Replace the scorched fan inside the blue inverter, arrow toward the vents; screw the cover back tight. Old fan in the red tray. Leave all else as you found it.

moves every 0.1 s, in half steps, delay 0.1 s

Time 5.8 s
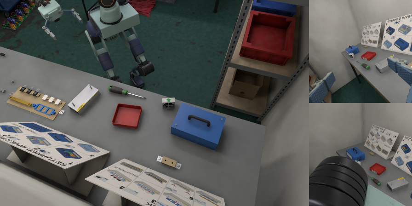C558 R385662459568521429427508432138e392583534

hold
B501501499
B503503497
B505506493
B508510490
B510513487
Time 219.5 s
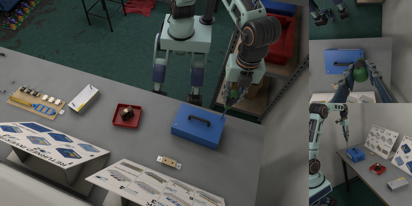C558 R558658352500600500597500475030e532579436

R499506503502618499500
R499506503502620499500
R499506503502616499500
R499506503502618499500
R502506504502616499500
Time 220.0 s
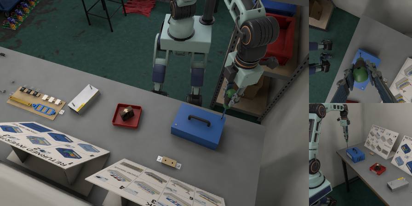C558 R557658353500600500520500402030e536579437

R502506504500610500500
R504506503500570500500
hold
hold
hold
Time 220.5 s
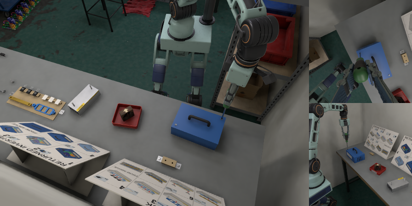C558 R558658354500600500449500414030e539578439

R499496498500496500500
R499490498500482500500
R499488498500444500500
R501494497500406500500
R500500496500390500500
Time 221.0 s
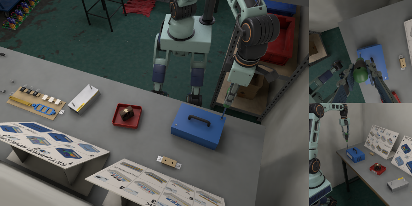C558 R557657353500600500468500405030e538578439

R501500497498388501500
R504498498498386501500
R504498498500386500500
R503500496500388500500
R503500496500384500500
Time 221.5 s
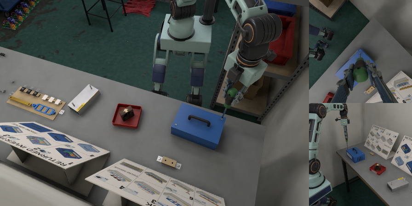C558 R558657353500600500568500426030e534579437

R504500500500386500500
R504500500500388500500
R503500501498386501500
R504500503500388500500
R502500504500384500500
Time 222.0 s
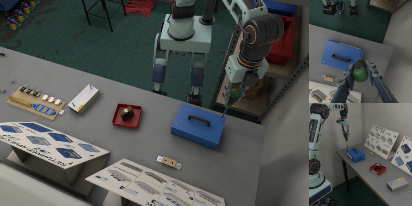C558 R559657352500600500597500526030e530579435

R502500504500384500500
R502500504500386500500
R502500504498384501500e475502494
R501500502498386501500
R499500503500386500500
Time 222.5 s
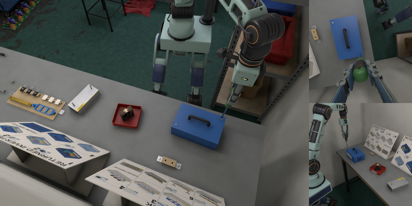C558 R560657353500600500521500598030e525580434

R500500504500386500500
R497500504500386500500
R497500504500388500500
R496502502500394500500
R498506501500432500500
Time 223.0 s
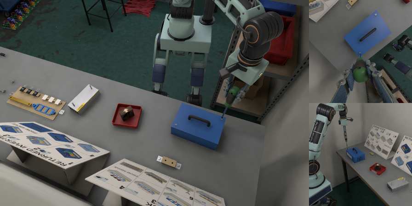C558 R559657354500600500423500564030e519581432

R500512500500484500500
R502512499500546500500
R502510499500594500500
R503510496502614499500
R503510496502616499500
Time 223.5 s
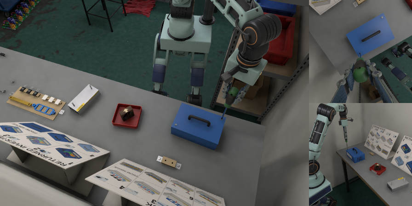C558 R559658354500600500427500569030e520581432

R503510496502618499500
R501510497500618500500
R501510497503616501500
R500510496502618499500
R498510496502618499500
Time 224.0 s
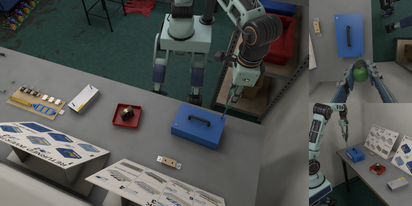C558 R560658353500600499528500596030e526580434

R498510496502618499500
R498510496503616501500
R497510499503618501500
R496510500502618499500
R496510502502618499500
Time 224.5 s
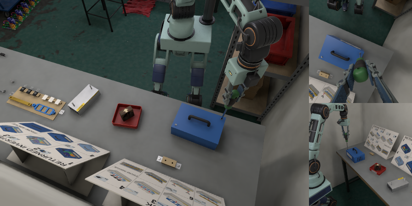C558 R559658352500600500598500518030e531579435

R498510501502616499500
R498510501503618501500
R498510501502618499500
R497510504502616499500
R499510503502618499500
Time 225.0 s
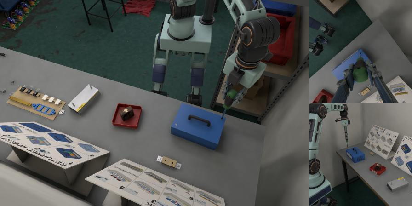C558 R558658352500600500561500421030e535579437

R499510503502618499500
R502510504502616499500
R502510504500610500500
R501510502500570500500
R500510500502528499500
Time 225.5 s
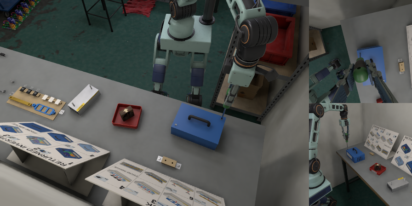C558 R557658354500600500460500408030e539578439

hold
hold
R503510501501536502500
R503508501501570502500
R503508501502582499500
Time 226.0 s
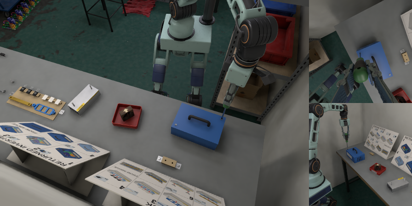C558 R557658354500600500442500418030e540578439

R503508501502576499500
R502508499500550500500
R500508500500522500500
hold
hold
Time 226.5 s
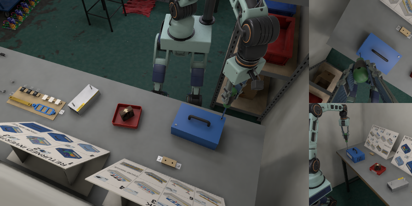C558 R558658354500600500411500455030e542578440

R499504498500492500500
R499496498500482500500
R500484500500486500500
R496470502499492498500
R475452512497490495500
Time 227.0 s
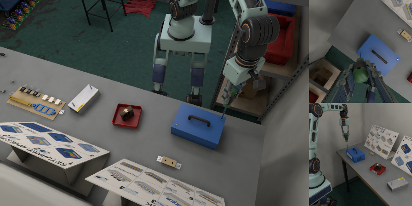C558 R558657354500600500415500447030e542578440

R448442520495486489500
R425454533492482484500
R411476540492480484500
R399496544493480486500
R394506546493480486500
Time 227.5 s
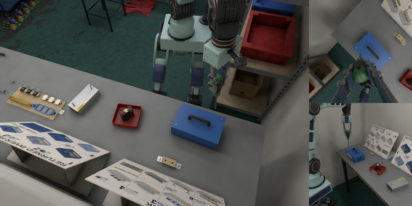C558 R542646361511599495424506436030e531571452

R388510549492480484500
R390508548490480485500
R393510549490480487500
R391512550490480487500
R392514547490480487500
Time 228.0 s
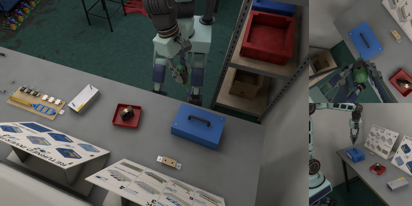C558 R512649374528596490439510422030e521567463

R390516548490480487500
R389516551487480486500
R389516551485480487500
R390518548485482487500
R394522546486482489500
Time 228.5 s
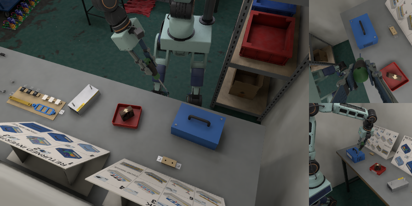C558 R483653388543589485455507411030e512569459

R405532543489484490500
R424542536491488491500
R441556526493492494500
R458566518495494498500
R473576513
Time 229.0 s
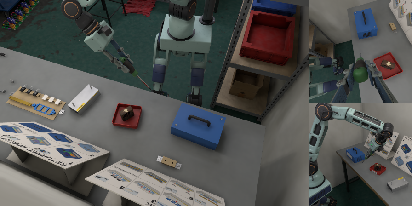C558 R459663398554582482467501405030e496577448

R480582509
R484580508
R484572508
R474558510
R466546512
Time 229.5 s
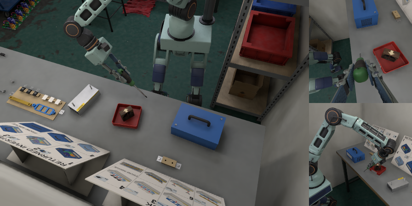C558 R453683401555582482469500405030e487584442

R463546511
R467548509
R471550509
R475552508
R480554505
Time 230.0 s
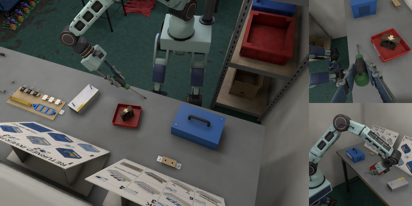C558 R444695404556581482469500405031e477592438

R484554503
R487550502
R492542502
R494536501
R496532500
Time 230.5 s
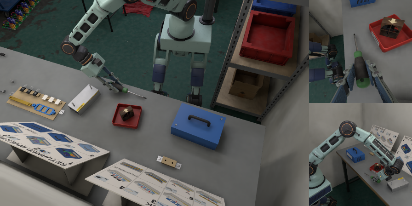C558 R440708406556581482469500405031e470600436

R497520499
R499508498502500504515
hold
hold
hold
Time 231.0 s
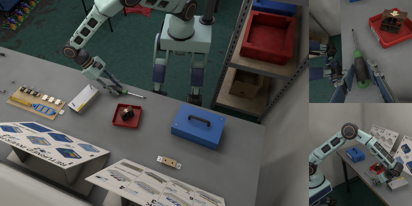C558 R439713406555581482469500405043e469603435

hold
hold
hold
R500486500
R501470502
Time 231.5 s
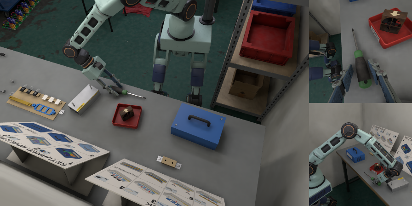C558 R439712406555582482469500405046e469602435

R501452502
R504438503500500500540
R511432510500500500540
R519432517500500500540
R527432525500500500540
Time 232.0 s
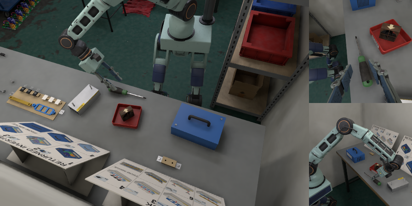C558 R440699407554582482469500405055e474594439

R535434532500498500533
R532448529
R524462522501500497500
R511482510
R504494503
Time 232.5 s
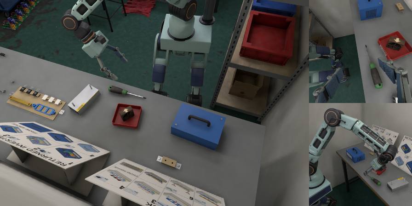C558 R448683414554582482469499405100e484583447

hold
hold
hold
hold
hold
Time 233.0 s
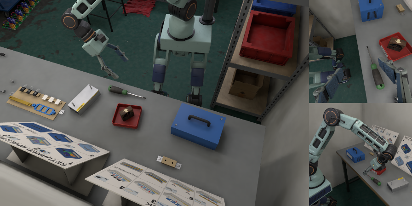C558 R448683414555582482469500405100e484582447

hold
hold
hold
hold
hold
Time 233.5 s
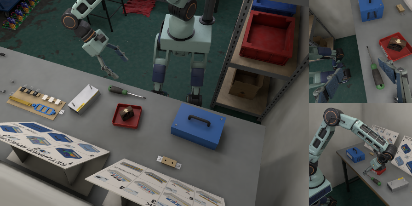C558 R448683414555582482469500405100e484582447

done
